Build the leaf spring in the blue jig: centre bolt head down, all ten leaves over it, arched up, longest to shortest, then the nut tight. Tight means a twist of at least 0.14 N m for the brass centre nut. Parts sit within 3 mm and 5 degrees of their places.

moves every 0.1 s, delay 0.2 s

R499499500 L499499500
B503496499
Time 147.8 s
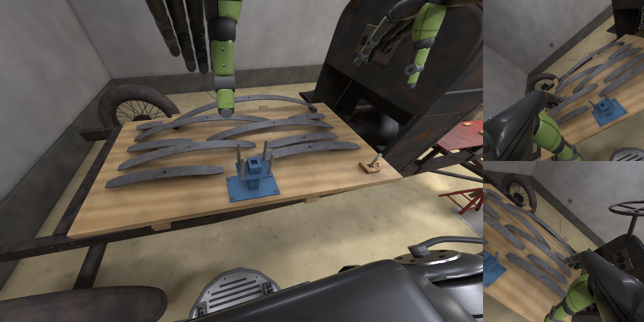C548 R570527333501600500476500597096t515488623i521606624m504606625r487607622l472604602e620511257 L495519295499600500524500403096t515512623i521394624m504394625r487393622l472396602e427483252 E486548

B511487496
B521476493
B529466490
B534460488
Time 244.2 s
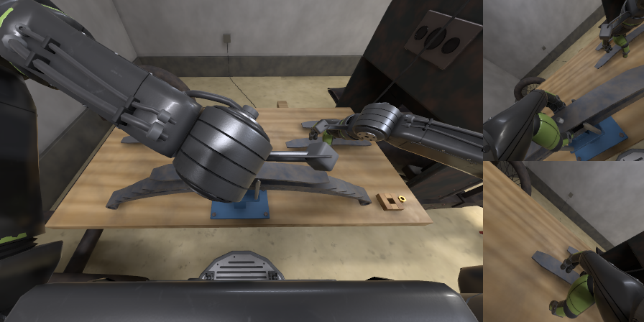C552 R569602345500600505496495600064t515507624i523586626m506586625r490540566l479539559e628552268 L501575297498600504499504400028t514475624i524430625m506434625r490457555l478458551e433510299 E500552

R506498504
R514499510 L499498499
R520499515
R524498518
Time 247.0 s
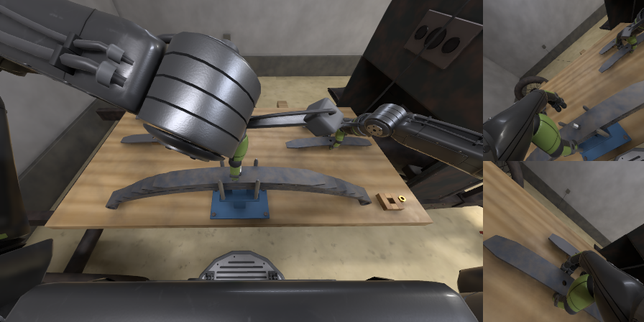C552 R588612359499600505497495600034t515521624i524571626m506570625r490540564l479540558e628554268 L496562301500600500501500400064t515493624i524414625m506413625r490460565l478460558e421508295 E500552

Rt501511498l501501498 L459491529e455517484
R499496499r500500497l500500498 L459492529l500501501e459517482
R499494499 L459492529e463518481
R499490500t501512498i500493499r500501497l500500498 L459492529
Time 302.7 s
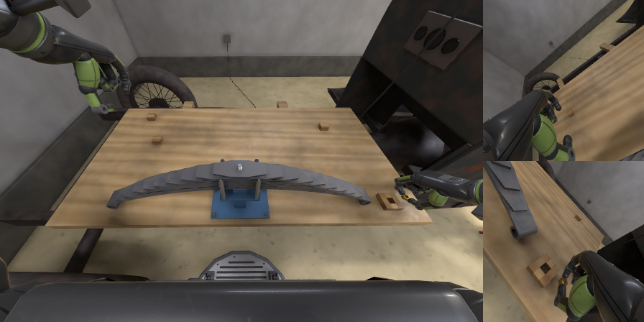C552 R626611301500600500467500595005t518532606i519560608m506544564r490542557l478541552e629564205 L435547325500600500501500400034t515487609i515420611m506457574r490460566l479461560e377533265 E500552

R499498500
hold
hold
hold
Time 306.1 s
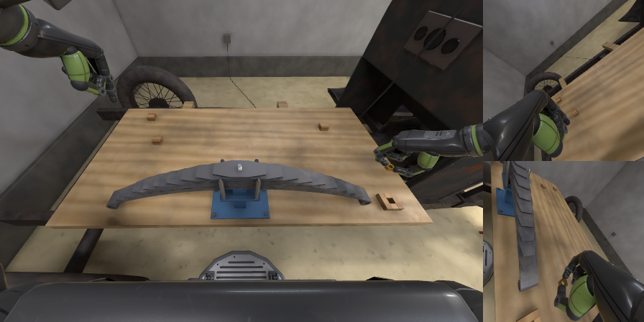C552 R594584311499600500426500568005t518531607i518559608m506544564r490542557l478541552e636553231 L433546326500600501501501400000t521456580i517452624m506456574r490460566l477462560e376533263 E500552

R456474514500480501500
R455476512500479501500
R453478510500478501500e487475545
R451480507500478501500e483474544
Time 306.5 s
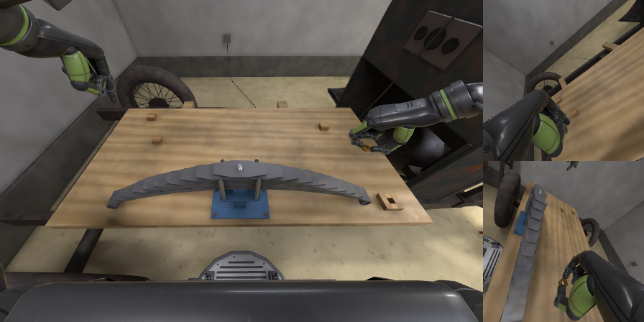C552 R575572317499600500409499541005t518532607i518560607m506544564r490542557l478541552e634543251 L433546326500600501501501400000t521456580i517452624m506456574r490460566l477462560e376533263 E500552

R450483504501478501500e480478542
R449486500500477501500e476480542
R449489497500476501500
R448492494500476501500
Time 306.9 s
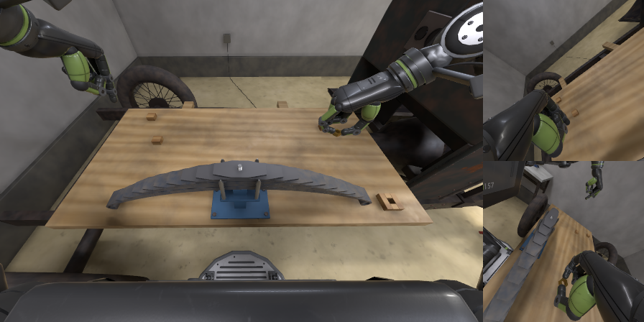C552 R553564320498600499400498507005t518532607i518560607m506544564r490542557l478541552e625533271 L433546326500600500501501400000t521456580i517452624m506456574r490460566l477462560e376533263 E500552

R448496491500476501500
R449498489500476501500e463491537
R449499488501476501500e459491535
R450500487501476501500e456494533
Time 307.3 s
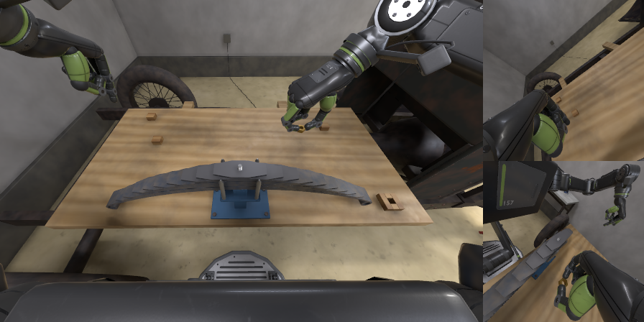C552 R527561317498600498406497465005t518532607i518560607m506544564r490542557l478541552e609528288 L433546326500600500501500400000t521456580i517452624m506456574r490460566l477462560e376533263 E500552

R450501486500477501500e453497531
R457502484500480501500e458499524
R468504479500485501500e470500515
R482505477500491501500e485501507
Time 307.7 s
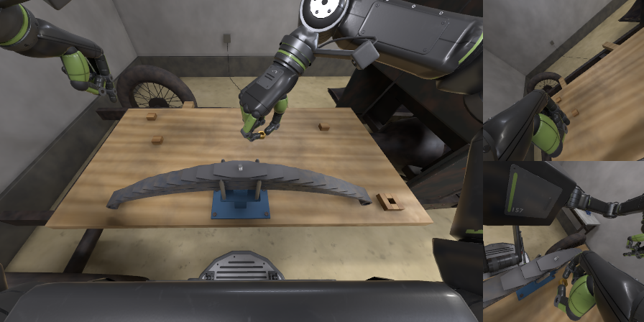C552 R508562312498600497422497438005t518532607i518560607m506544564r490542557l478541552e590526301 L433547326500600501501501400000t521456580i517452624m506456574r490460566l477462560e376533263 E500552

R493504480500496501500e496501502
R499503487
R501501494
hold
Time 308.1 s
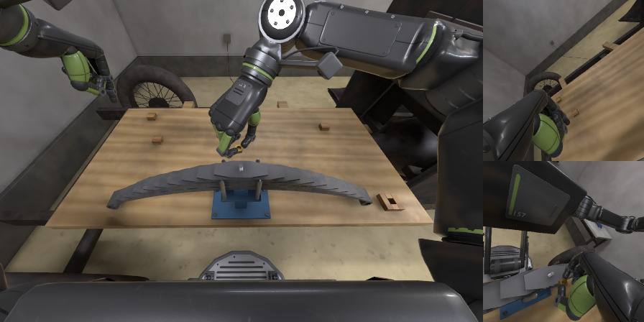C552 R500564303498600497430497429005t518532607i518560607m506544564r490542557l478541552e586526303 L433546326500600501501501400000t521456580i517452624m506456574r490460566l477462560e376533263 E500552

hold
hold
hold
hold
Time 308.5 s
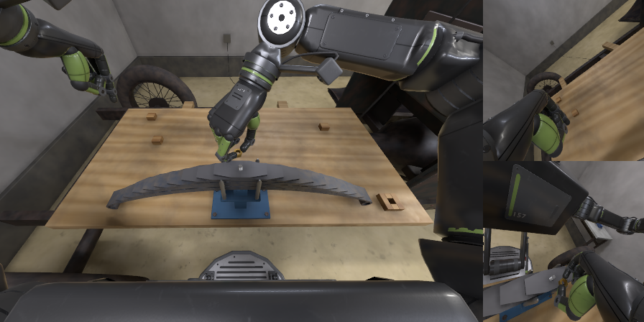C552 R500564303498600497430496429005t518532607i518560607m506544564r490542557l478541552e586526303 L433547326500600500501500400000t521456580i517452624m506456574r490460566l477462560e376533263 E500552

R503499498
hold
hold
hold
R502500496499499499500
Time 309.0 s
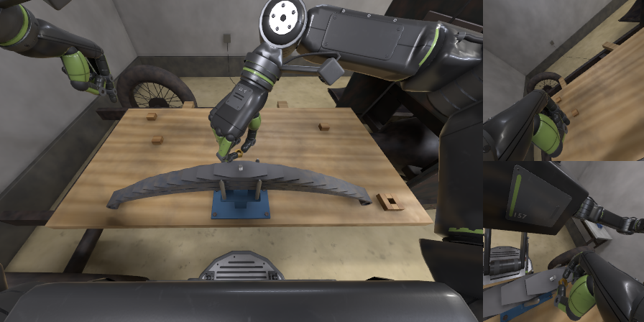C552 R501564302498600497430496429005t518532607i518560607m506544564r490542557l478541552e587526303 L433547326500600500501500400000t521456580i517452624m506456574r490460566l477462560e376533263 E500552

R502500493498499497500
R502501491498500496500
R502502490498500496500
R502503491498500497500
R502504494498500498500
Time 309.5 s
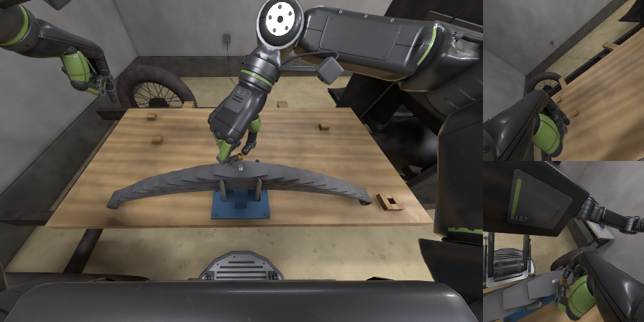C552 R501565299503600494430498429005t518532607i518560607m506544564r490542557l478541552e586526303 L433547326500600500501500400000t521456580i517452624m506456574r490460566l477462560e376533263 E500552

R502504497
R502503498
R501503499
R501503499i500496499
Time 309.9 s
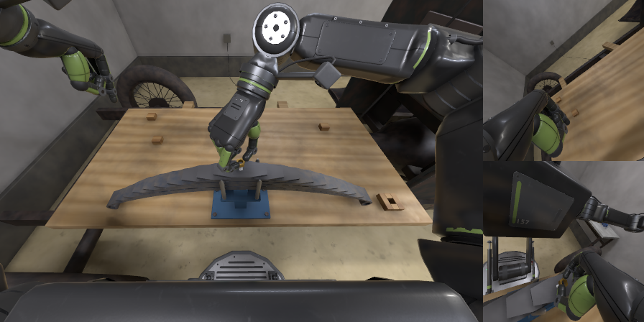C552 R502567298505600492430498429005t518532607i518560607m506544564r490542557l478541552e585527304 L433547326500600500501500400000t521456580i517452624m506456574r490460566l477462560e376533263 E500552

R501503499
R501503499
R501502499
R501502499
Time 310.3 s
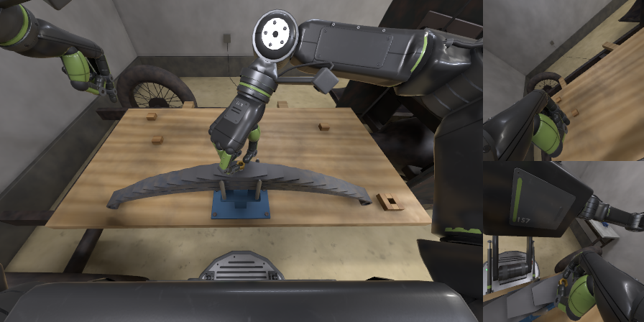C552 R502569298505600492430498429005t518532607i518560608m506544564r490542557l478541552e586527304 L433547326500600500501500400000t521456580i517452624m506456574r490460566l477462560e376533263 E500552

hold
R501502499e500497499
hold
R501502499
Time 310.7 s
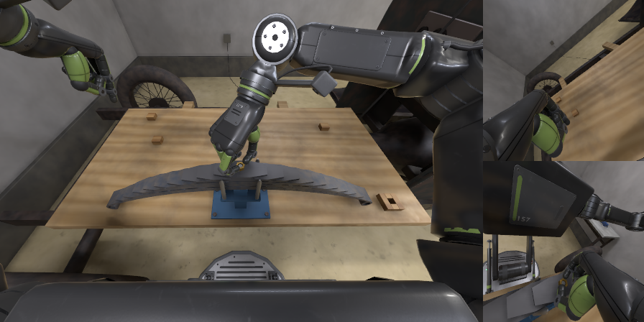C552 R502569298505600492430498429005t518532606i518560608m506544564r490542557l478541552e586527304 L433547326500600500501500400000t521456580i517452624m506456574r490460566l477462560e376533263 E500552

hold
hold
R502502499505511502500t499505498i501494497
R502502499508525504500t500507497i502492496l500500499
R502501499506538502500m500501499r500501499e531479475
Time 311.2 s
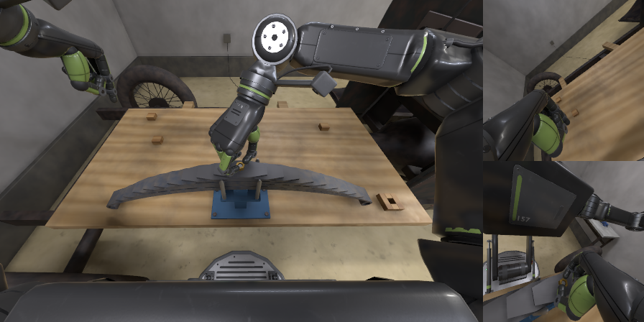C552 R502569298503600495425499433005t518532606i518560608m506544564r490542557l478541552e588526302 L433547326500600500501500400000t521456580i517452624m506456574r490460566l477462560e377533263 E500552

R501501500503548500500
R500500500501549500500
R501500500500546501500e505455465
R501500500500543501500
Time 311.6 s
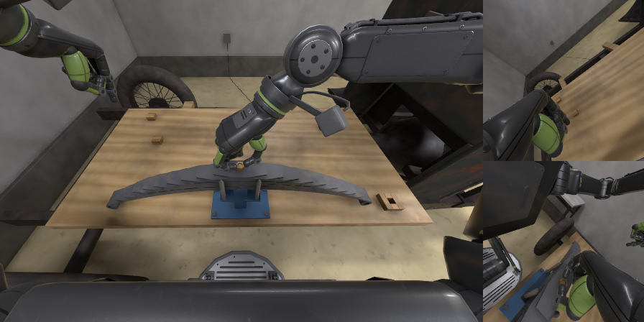C552 R501569299501600500400501492005t518532606i519560608m506545564r490543557l478541552e598514291 L433546326500600501501501400000t521456580i517452624m506456574r490460566l477462560e376533263 E500552

R501500500500540500500
R501500500500539500500e466443456
R501500501500540500500
R501500501500540499500
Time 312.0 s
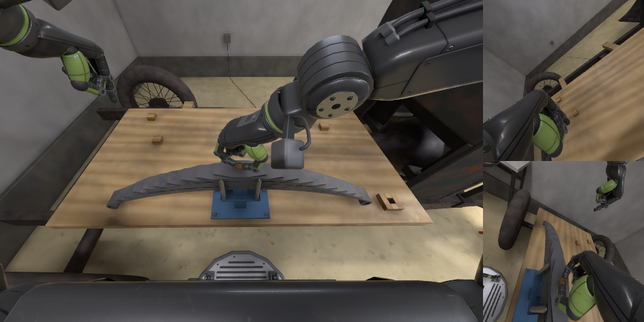C552 R501569299500600500415500552005t518532606i519560608m506545563r490543557l478541551e590490273 L433547326500600500501500400000t521456580i517452624m506456574r490460566l477462560e376533263 E500552

R502501501500542499500e450470464
R502501501500547499500e457485485
R502501501500552499500e462497508
R502501501500554500500e463505524
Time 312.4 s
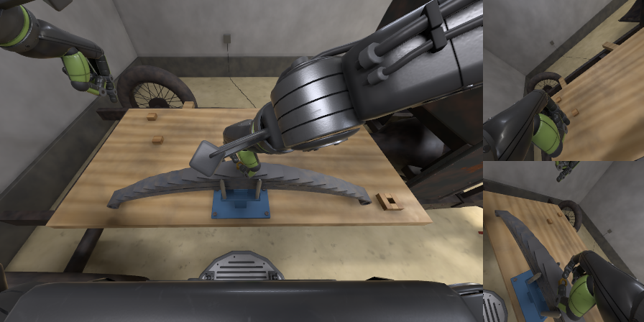C552 R501569299500600500464500593005t518532606i519560608m506545563r490543557l478541551e570477260 L433546326500600501501501400000t521456580i517452624m506456574r490460566l477462560e377533264 E500552

R501501501500555499500e463512533
R501501501500555499500e464519540
R501501500500552499500e468521538
R502501499500543499500e476520530
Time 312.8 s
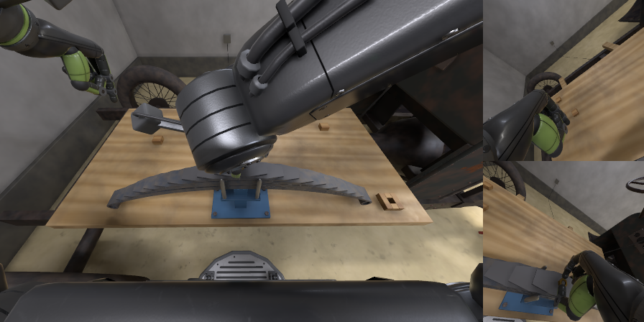C552 R502569299500600501545500590005t518532607i519560608m506545563r490543557l478541551e555481272 L433546326500600501501501400000t521456580i517452624m506456574r490460566l477462560e377533264 E500552

R502501499499531500500e485518524
R502501499499517500500
hold
hold
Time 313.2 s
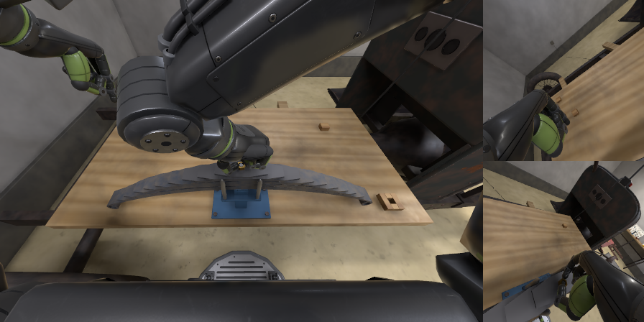C552 R502569298500600501581499559005t518532607i519560608m506545563r490543557l478541551e549487280 L433547326500600501501501400000t521456580i517452624m506456574r490460566l477462560e377533264 E500552

R501501500498497500500t501505497i501494497m500500499r500500499e503506508
R501501500498495500500t500502499i500498499m500500499e505508510
R501501500499494500500t500499500i500501500m500500501r500500501
R501500500499493500500t500496500i500503500m500500501r500500501
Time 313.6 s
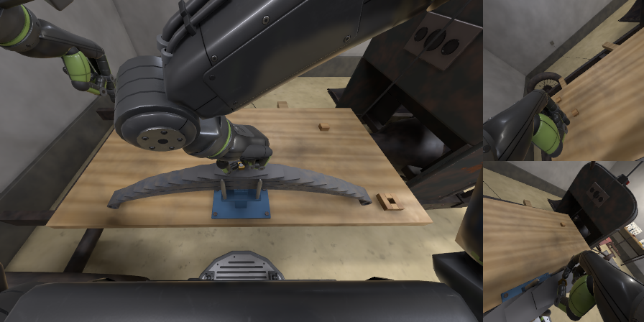C552 R502569299500600501579499562005t518532607i519560608m506545563r490543556l478541551e550488283 L433546326500600501501501400000t521456580i517452624m506456574r490460566l477462560e377533264 E500552

R501500499499485500500t500494500i500506500
R501500499499475500500t499492501i499508500m500499504r500500502l500499501e520506510
R501499499499462501500t499497500i498506500m500498507r500498506l501498505
R501499499499451501500m500498508r500499504l500499504
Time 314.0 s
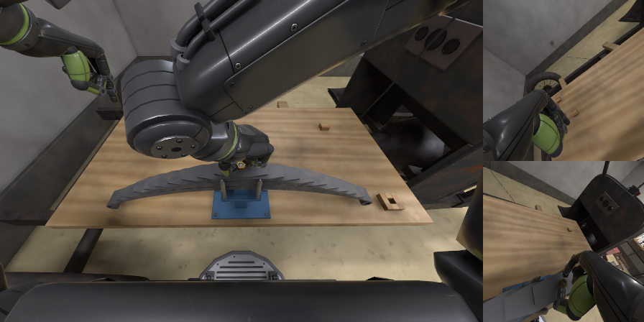C552 R502569299500600500557499582016t518525607i519567608m506544566r490543558l478541552e554490284 L433546326500600501501501400000t521456580i517452624m506456574r490460566l477462560e377533264 E500552

R501498499499446501500m500500506 L502499499
R501498499500445501500r500500502l500500502
R500499499500446501500e557530508
R500499499500447501500m500500501r500500502
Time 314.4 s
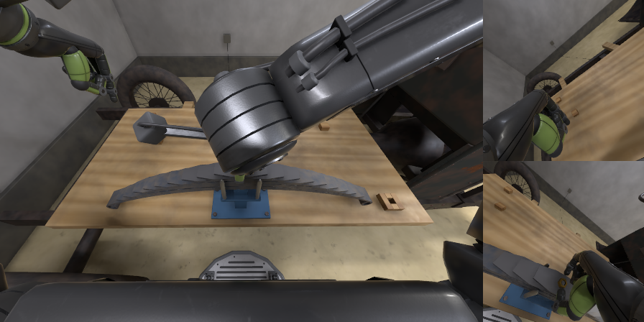C552 R502569299500600500489500599016t517525607i517569608m506544573r490542562l478540556e576498290 L433546326500600501501501400000t521456580i517452624m506456574r490460566l477462560e377533264 E500552

R500498499500449501500r500500502l501500502
R501498500500453501500
R500499500500455501500r500499501
R500499500500456501500r500499501l500500501
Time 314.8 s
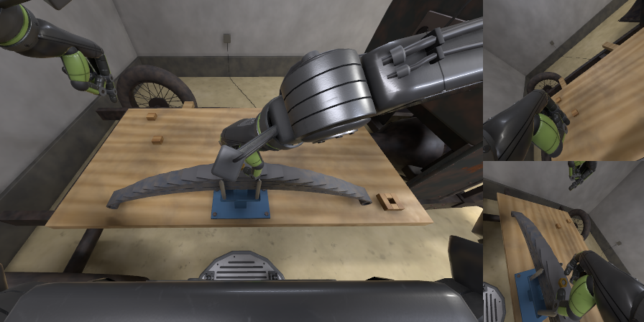C552 R502569299501600500418501557016t517525606i517569608m506544574r490542565l479539559e596514292 L433546326500600501501501400000t521456580i517452624m506456574r490460566l477462560e376533263 E500552

R500499500500457501500
R501499500500456501500r500499501
R501499499500455501500
R500500499500452501500
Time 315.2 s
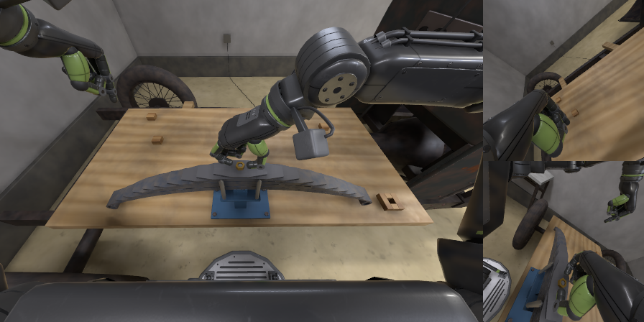C552 R502569299501600500400501502016t517525606i517569608m506544574r490540566l478539559e600529297 L433546326500600501501501400000t521456580i517452624m506456574r490460566l477462560e376533263 E500552

R500500498500448500500e468523523
R500500497500446500500
R500500497500446500500e455512520
R500500497501445500500
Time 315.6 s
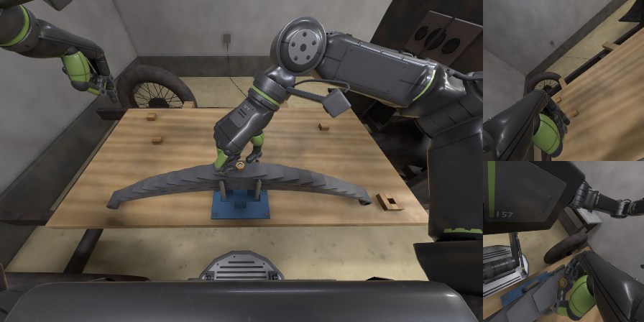C552 R502569298500600499435499424016t517525606i517569608m506544574r490540566l478539559e587541306 L433547326500600500501500400000t521456580i517452624m506456574r490460566l477462560e376533263 E500552

R500499497501446500500e450503513
R501499498501454499500e459492507
R502500499501465499500e472482502
R502500499501479499500e484485500
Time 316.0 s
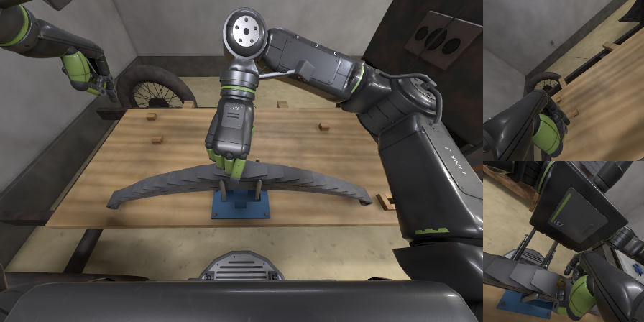C552 R502569297499600499497499400016t517525606i517569608m506544574r490540566l478539559e568541312 L433547326500600500501500400000t521456580i517452624m506456574r490460566l477462560e377533263 E500552

R501499499501492500500
hold
R501499499
Rt500502500i500497500
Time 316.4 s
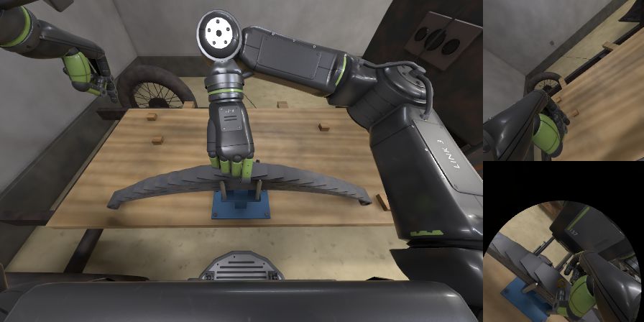C552 R502569298500600500516500401016t517525606i517569608m506544574r490540566l478539559e564538312 L433547326500600500501500400000t521456580i517452624m506456574r490460566l477462560e376533263 E500552

R501500499t500505500i500495500e500496499
R502502500500499500500i500495500e500495499
Ri501495500e500495499
Ri501495500
Rt500499500i501495500
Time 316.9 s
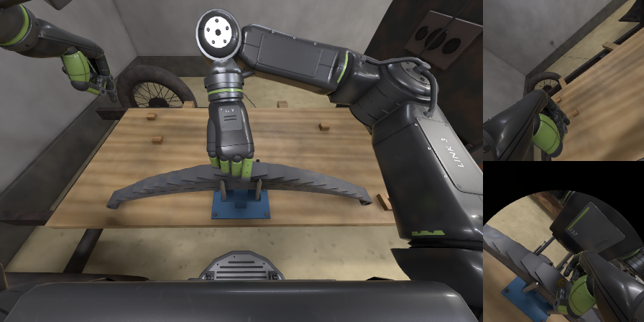C552 R502570298500600500517500401009t517530607i518563608m506544574r490540566l478539559e565536311 L433546326500600500501500400000t521456580i517452624m506456574r490460566l477462560e377533263 E500552

R501499499500501500500t500496500i500495500
R501499499500509500500i500495500
R501500500500520500500t500502499i500498498
R501500501500534500500t501507498i501496497m500500498r500500497l501500498e529498495
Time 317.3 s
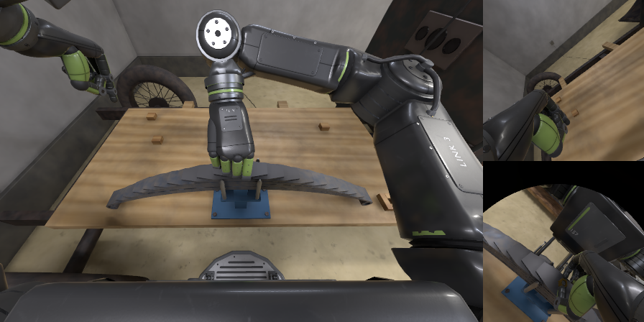C552 R502570298500600500511500401009t517527606i518558609m506544574r490540566l478539559e566536311 L433546326500600501501501400000t521456580i517452624m506456574r490460566l477462560e377533263 E500552

R501500501500548500500t501510497i501493495m500500497
R501499501500555500500m500500497r500500497l501500497e548493485
R501499501500556500500i502491495m500500497r500500497
R501499501500556500500m500500497r500500497l500500498e546481475
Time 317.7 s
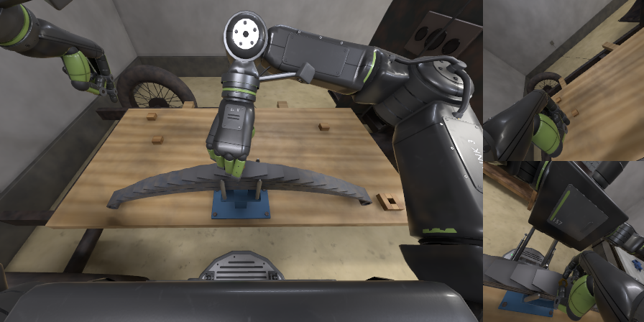C552 R502570298500600500458500409005t518531606i518559608m506544572r490540564l479539558e582534307 L433547326500600500501500400000t521456580i517452624m506456574r490460566l477462560e377533263 E500552

R501499500500556500500m500500497r500500497l500500498
R502499500500552501500m500500497r500500497l500500498
R502499500500547501500e519468473
R501499499500544500500m500500497r500501497l500501498
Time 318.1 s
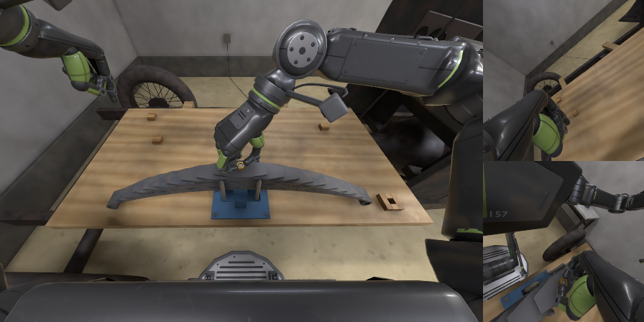C552 R502570299501600500402501480005t518532606i519560609m507544568r490540560l479539554e598524296 L433547326500600500501500400000t521456580i517452624m506456574r490460566l477462560e376533263 E500552

R501499499501541500500
R502499499501540500500m500500497l500501498
R502500498500540500500e481457478
R501500498500541500500t499505497m500501498r500501499l500501499
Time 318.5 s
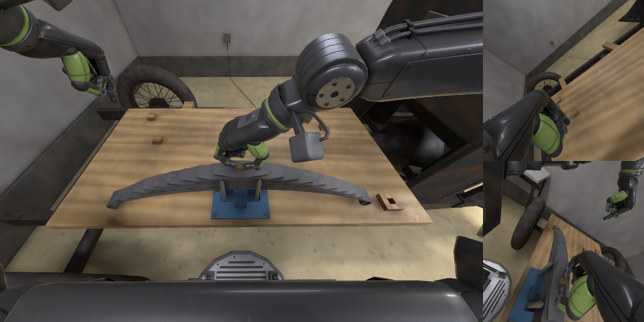C552 R502570299500600500407500536005t518532606i519560609m507544565r490541557l478540553e598507286 L433547326500600500501500400000t521456580i517452624m506456574r490460566l477462560e376533263 E500552

R501500499500541499500
R502500499500545499500e455464484
R502500499500552499500r499502499
R501500499500555499500e440475490
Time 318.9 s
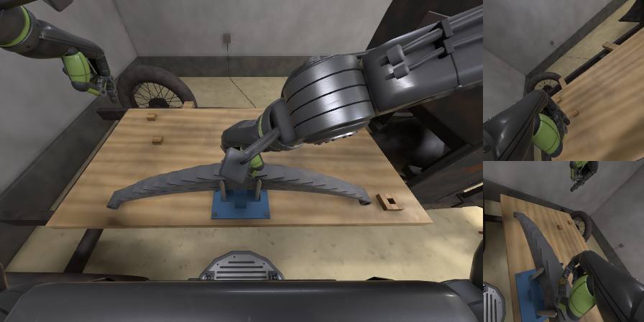C552 R502570299500600500445500584005t518532606i519560609m507545563r490541556l478541551e584490278 L433547326500600500501500400000t521456580i517452624m506456574r490460566l477462560e376533263 E500552

R501500499500556499500e442489501
R501500499500556500500e447500508
R501500499500556500500e452505509
R501500499500549499500e463510512
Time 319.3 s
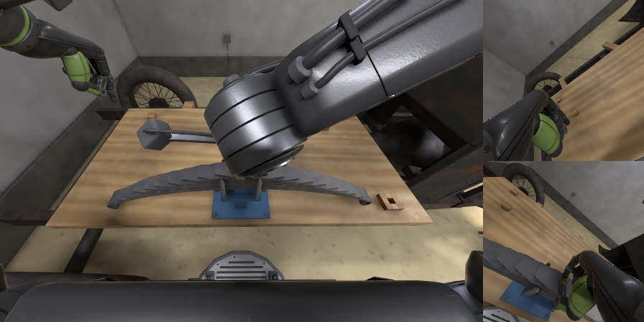C552 R502570299500600500535500594005t518532606i519560609m507545562r490543556l478542551e560484277 L433547326500600501501501400000t521456580i517452624m506456574r490460566l477462560e377533264 E500552

R501500498500537499500e478517521
R501500498500522500500e490516520
R501501499499509500500
Rt499504498
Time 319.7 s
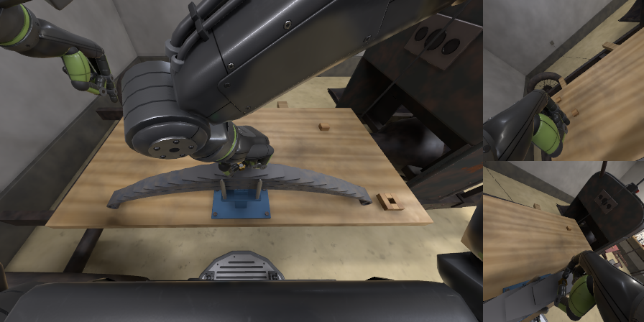C552 R502570298500600501580500560005t518532606i519560609m507545562r490543556l478542551e550489283 L434547326500600501501501400000t521456580i517452624m506456574r490460566l477462560e377533263 E500552

Rt499505498
hold
R501500499500498500500t500502499i501495498
R501500499500496500500t500499500i500501500
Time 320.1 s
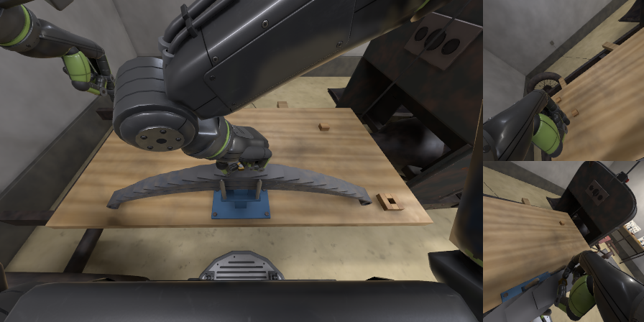C552 R502570298500600500581500558005t518532606i519560609m507545562r490543556l478542551e549490284 L434547326500600501501501400000t521456580i517452624m506456574r490460566l477462560e377533264 E500552

R501500499500494500500t500497501i500503500
R501500499500494501500t499495500i499505500
R501499499499488501500t499493502i499507500m500499503r500498502l500499502
R501499500500479500500t499498499i499504499m500499506r500499504l501497503
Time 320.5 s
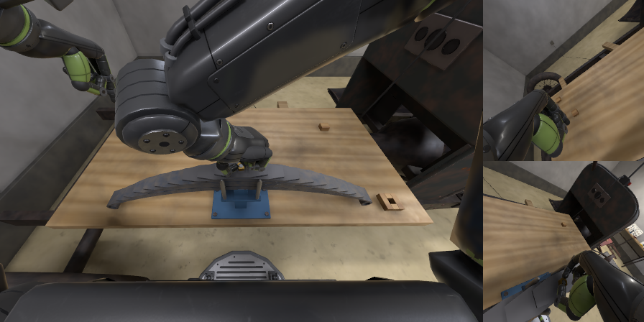C552 R502570298500600500577500564009t518530607i518563609m507545562r490543556l478542551e550490284 L434547326500600501501501400000t521456580i517452624m506456574r490460566l477462560e377533263 E500552

R501499500500467500500m500500507r501497505l501498505
R500498500499455501500t500501499m500500506r500499506l501499503
R501498500499448501500m500500506r500500504
R502499499500446501500r500501503l500500502e555520509
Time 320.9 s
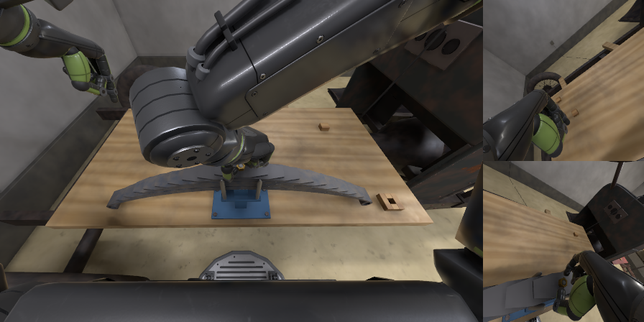C552 R502570298500600500547500588013t517527606i517567608m507544569r490540561l479539555e562492287 L434547326500600501501501400000t521456580i517452624m506456574r490460566l477462560e377533264 E500552

R501499499500445501500r500500502
R500498499500445501500r500500502e558535508
R500498500500448501500l500500502
R500499500500453502500r500500501
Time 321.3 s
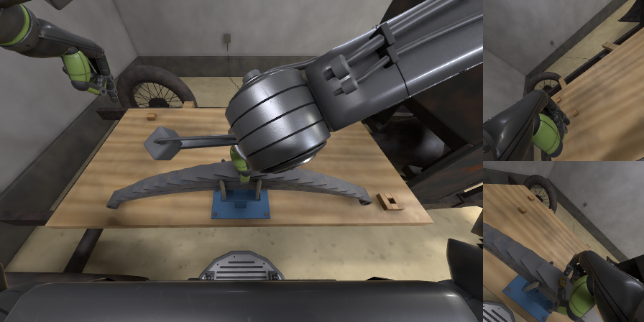C552 R502569298501600499457501590013t517527606i517567608m507544574r490540565l478539558e586503291 L433546326500600501501501400000t521456580i517452624m506456574r490460566l477462560e376533263 E500552

R500499500500456502500
R500498500500457501500l501500501
R500499500500457501500e510548515
R500499500500455501500e500558522
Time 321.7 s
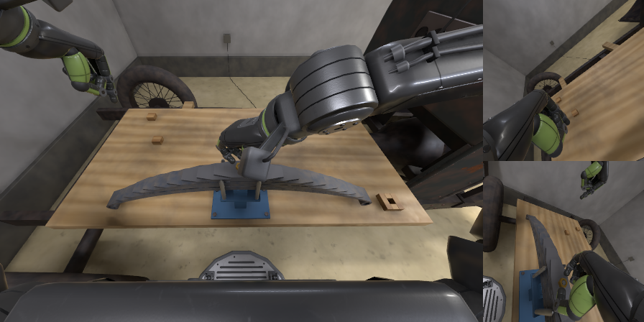C552 R501569299500600500413500549013t517527606i517567608m507544574r490541566l478539559e600520293 L433547326500600501501501400000t521456580i517452624m506456574r490460566l477462560e376533263 E500552

R502500500500452501500
R501500499501450501500
R500500499501448500500
R500500498501446500500
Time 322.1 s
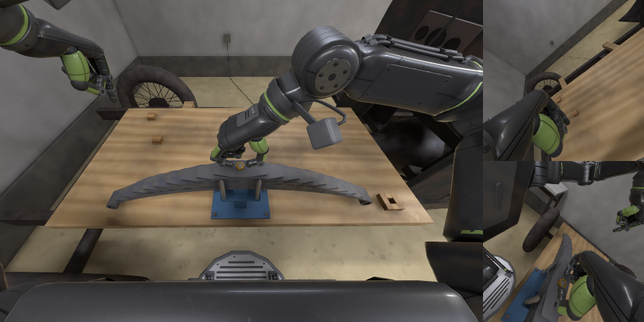C552 R502569299500600500402500481013t517527606i517567608m507544574r490540566l479539560e596540302 L433546326500600500501500400000t521456580i517452624m506456574r490460566l477462560e376533263 E500552

R500499498500445500500e457512519
R500500498500445500500
R501500498501445500500e450499513
R501500498501450500500e459483507
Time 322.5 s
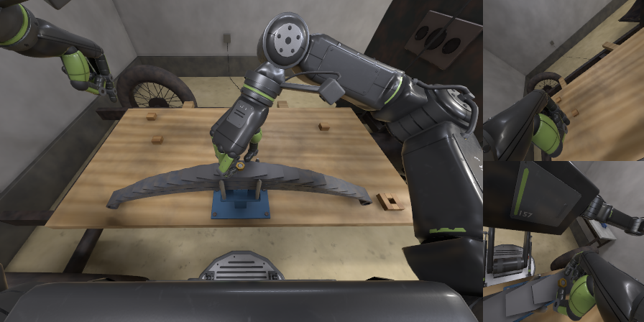C552 R502569298499600499447499415013t517527606i517567608m507544574r490540566l479539560e577546310 L433546326500600500501500400000t521456580i517452624m506456574r490460566l477462560e376533263 E500552

R501499498501462499500e473472501
R502500499501475499500e483477499
R502499499501488500500
hold
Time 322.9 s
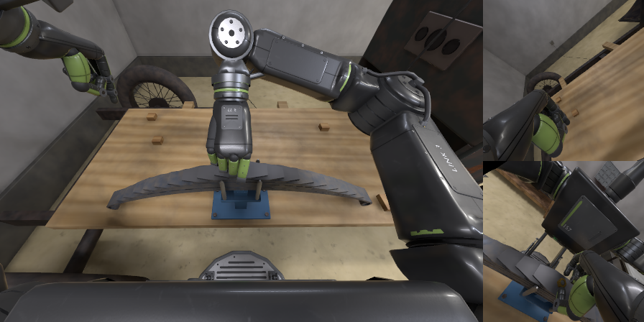C552 R502569298500600499511499401013t517527606i517567608m507544574r490540566l479539560e565538311 L433547326500600500501500400000t521456580i517452624m506456574r490460566l477462560e377533263 E500552

hold
hold
R500501499t500505500i500495500
R500502499e500495499
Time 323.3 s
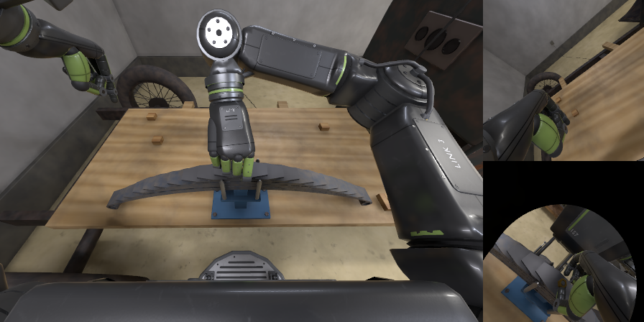C552 R502569298500600499517499401013t517527606i517567608m507544574r490540566l479539560e564538311 L433547326500600500501500400000t521456580i517452624m506456574r490460566l477462560e376533263 E500552

Ri500495500
Ri500495500
R502499500500499500500t500497500i501495500
R502499500500501500500i500497500
